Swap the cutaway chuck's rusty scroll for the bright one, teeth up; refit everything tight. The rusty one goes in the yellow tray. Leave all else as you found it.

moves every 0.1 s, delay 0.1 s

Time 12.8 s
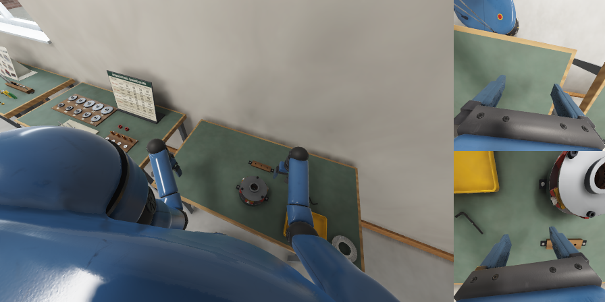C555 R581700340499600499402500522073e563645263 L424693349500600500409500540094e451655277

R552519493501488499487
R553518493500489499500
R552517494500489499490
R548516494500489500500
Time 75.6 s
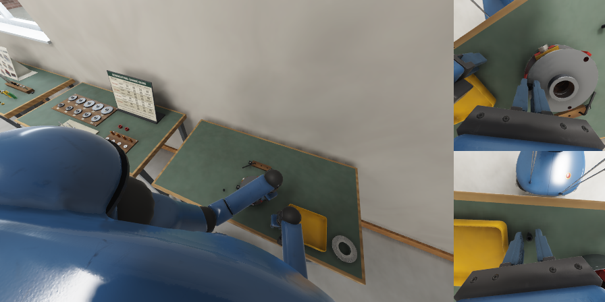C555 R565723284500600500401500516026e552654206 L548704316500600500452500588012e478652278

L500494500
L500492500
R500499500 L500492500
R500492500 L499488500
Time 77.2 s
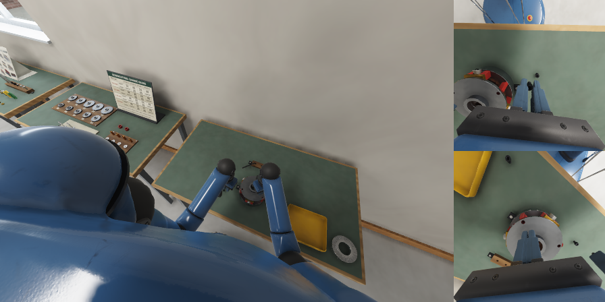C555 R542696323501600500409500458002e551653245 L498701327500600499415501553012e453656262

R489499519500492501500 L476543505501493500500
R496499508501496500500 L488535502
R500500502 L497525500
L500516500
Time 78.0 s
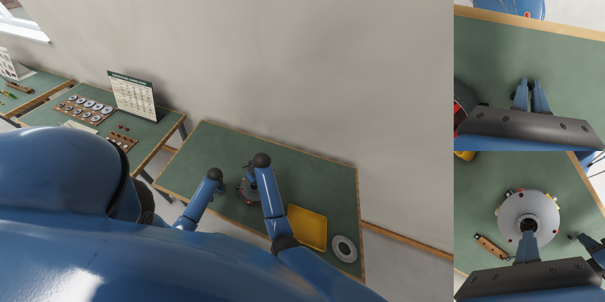C555 R537696333500600500416500445000e549650254 L486723330500600500410500543016e452655258

hold
hold
R502503496
R504507494
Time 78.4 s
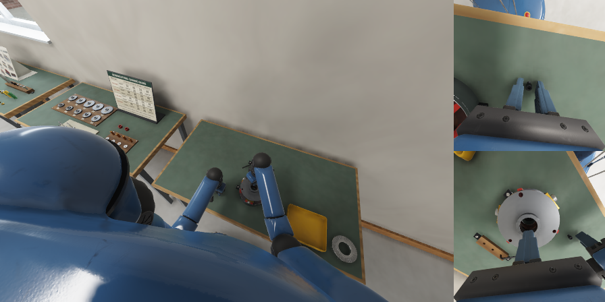C555 R537696332500600500416500445000e549650254 L486723330500600500410500543026e452655258

R504511494
R503514495
R501513497
R500510500500500500522
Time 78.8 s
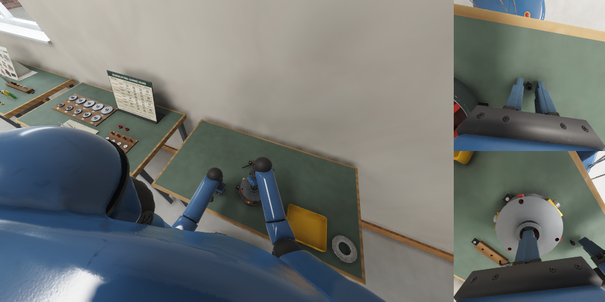C555 R538702330500600500416500445000e550651251 L486723330500600500410500543026e452655258

R500507500
hold
hold
hold
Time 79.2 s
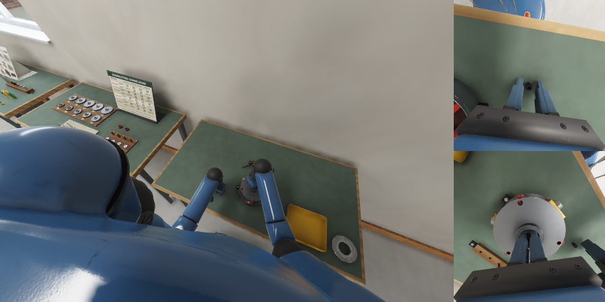C555 R538704330500600500416500445010e550651251 L486723330500600500410500543026e452655258

R500500500
hold
hold
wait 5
R500496500 L501493500
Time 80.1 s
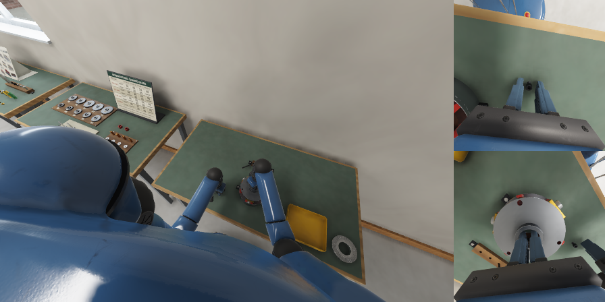C555 R538704330500600500416500445010e550651251 L486723330500600500410500543026e452655258

R500492500 L502485501
R500488501 L510474503500503500500
R500486501 L520465506500507500500
R503485499500501500500 L531464509500511500500
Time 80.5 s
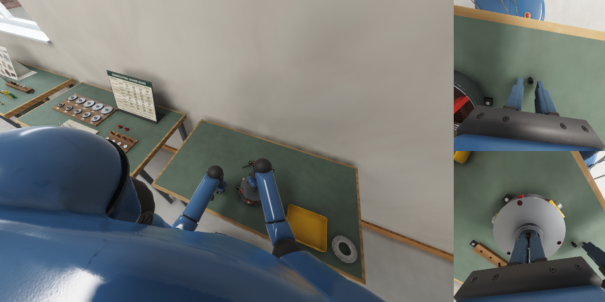C555 R538702330500600500416500445010e550651250 L488717330500600500411500545026e452655258

R510486498500503500500 L541469513500514500503
R528490497500507500500 L548477516500516500500
R545495496500511500500 L552486517500518500505
R555497494500514500500 L554493517500518500500
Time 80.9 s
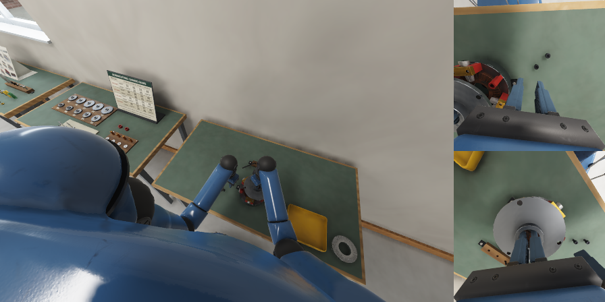C555 R545698329500600500414500450010e552651250 L506703336500600500422500562026e460655271

R558497493500515500500 L550499516500517500500
R559497493501515500500 L535508511500512499500
R558497493501515500500 L519515506500507499500
R557500492500515499500 L506516502
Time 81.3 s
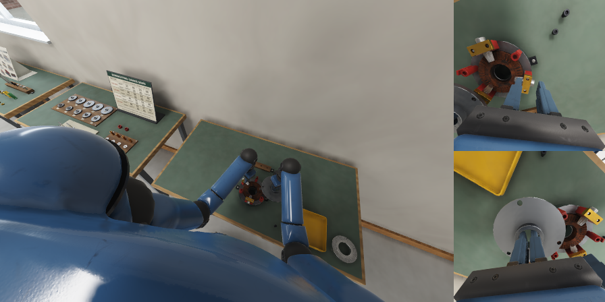C555 R569699326499600500405500470010e557652248 L526703342499600500439500579031e472652284

R557502493500515499500 L500512499501500499469
R558506494500515500500 L499506499
R558509494500514500500 L499501499500500500500
R558510494500514499500
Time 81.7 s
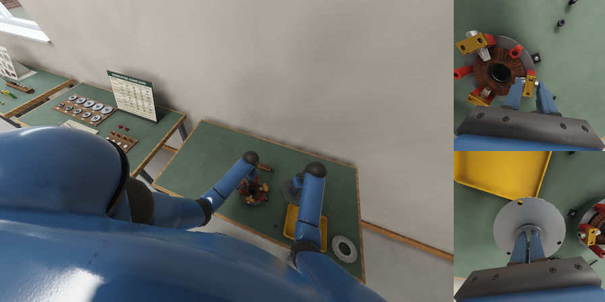C555 R596702323499600500400499493010e566651250 L528709343500600500441500581031e474652285

R557511494500515499500
R557511494500515499500
R554512494500514499500
R541518496500510500500
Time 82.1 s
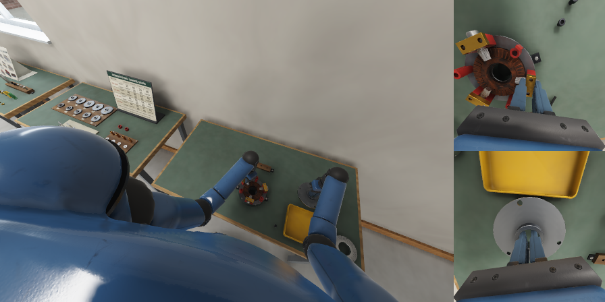C555 R621709320500600500401500515010e576647254 L528709343500600500441500581017e473652285

R526525497500506500500
R511522499500503499500
R502515500
R499509501
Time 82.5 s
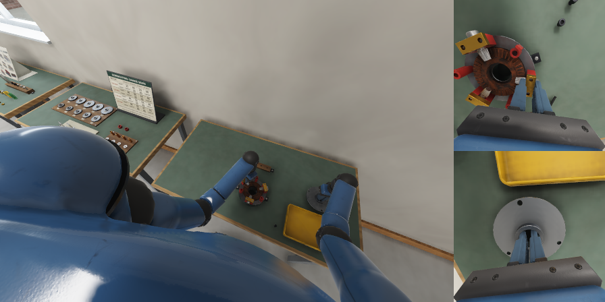C555 R634720319499600499404500526010e585642259 L528709343500600500441500581017e473652285

R498505500501500500495
R499501500501500500495
R499500499500500500495
hold
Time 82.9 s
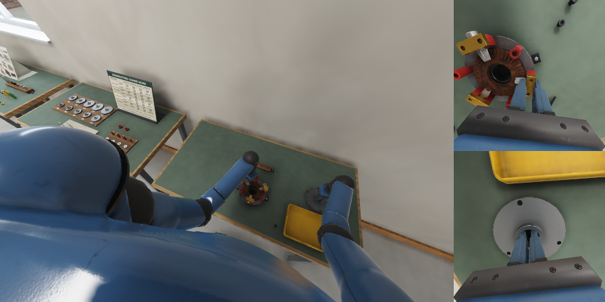C555 R635724319500600500404500526008e586641260 L528709343500600500441500581017e474652285

hold
hold
hold
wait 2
R500492500 L500496500
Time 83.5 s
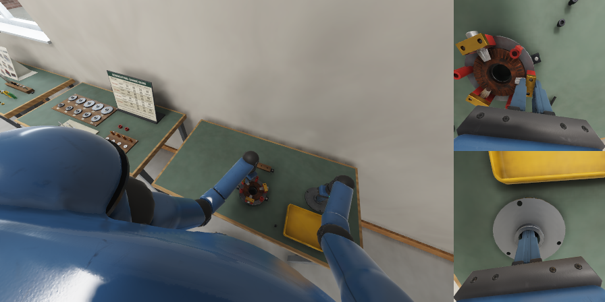C555 R635724319500600500404500526000e586641260 L528709343500600500441500581017e474652285

R497483500 L500493500
R484477502500498500500 L500491500
R469475504500496500500 L499491500
R455478507500494500500 L498489501
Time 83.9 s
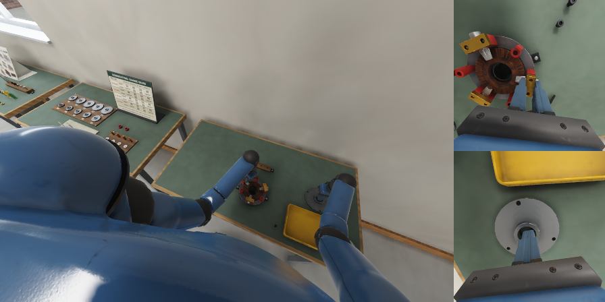C555 R632717320500600500403500525000e583643258 L528707343500600500441500581017e474652285

R444484508499492500500 L496487503500499500500
R439487509499492500500 L489488514500495500500
R439487509500492501500 L480492525500491500500
R439487510500492501500 L474501533500489500500
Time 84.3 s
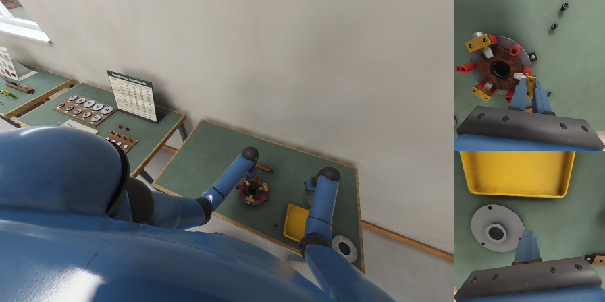C555 R609709323501600500401501515000e571649253 L526702346500600500438500579017e474651287

R439487510500492501507 L472511536500489500500
R439488510500491501500 L479524527500492500500
R439490509500491500523 L489534514501495500500
R439493509500492500500 L496539505
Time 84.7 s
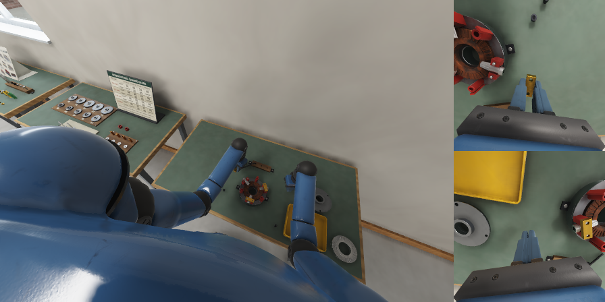C555 R583704328500600500400500502004e562651250 L515707360500600499427501568017e473650293

R443497508500492501514 L499536501
R457507506500494501500 L500527499
R472516504500496501500 L500518499
R486516503 L501511499
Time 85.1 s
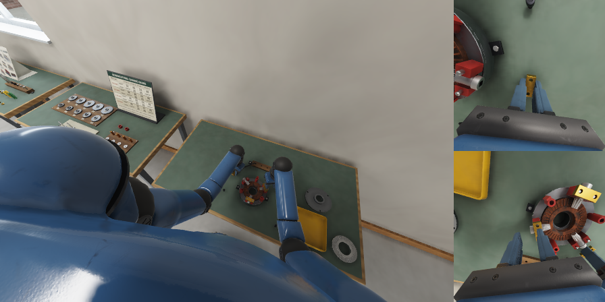C555 R559703331501600500400501491032e556651252 L514722362500600500426500567017e473649294

R496513501500500501468 L501507499500500500515
R500507500500500500500 L501504500
hold
hold
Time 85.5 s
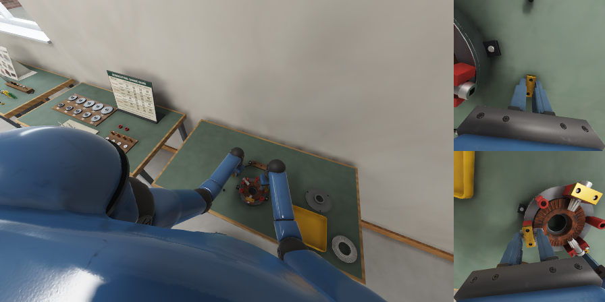C555 R555709332500600500401500489030e554651252 L514726362500600500426500567022e473649295

hold
hold
hold
hold
R500496500 L500493499
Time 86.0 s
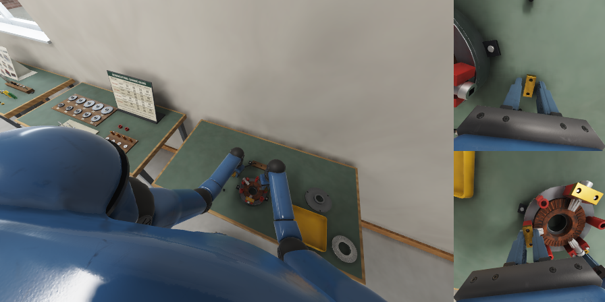C555 R555709332500600500401500489017e554651252 L514726362500600500426500567032e474649295

R500493500 L499485499
R499491500 L499477500
R500491499 L500471500
R502488499 L500468500
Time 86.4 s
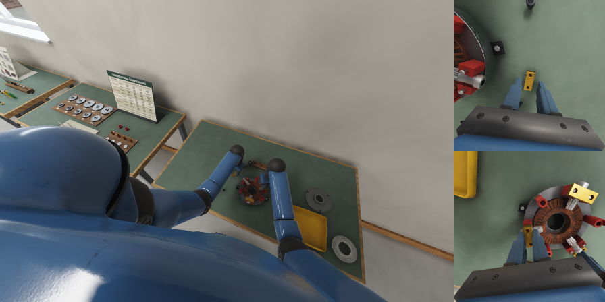C555 R555706332500600500401500489017e554651252 L514718362500600500426500567032e473650294

R506486499500502500500 L501468499500500500503
R521488498500506500500 L503470496499501500500
R537493495500510500500 L508474490499503501516
R549499493500513500500 L518484478500507501500
